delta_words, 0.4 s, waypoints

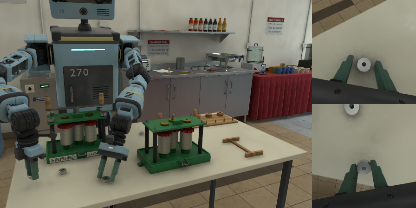R -441 494 804, 0 100 0, 77 0 -63, 28. L -182 520 836, -22 82 -53, -92 1 39, 45. Base. Camera 540, 0 27 96, 100 -1 0

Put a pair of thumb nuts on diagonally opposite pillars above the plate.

R right 0 ccw 1 close 28 L left 1 down 1 tipaway 0 close 40 B500500500
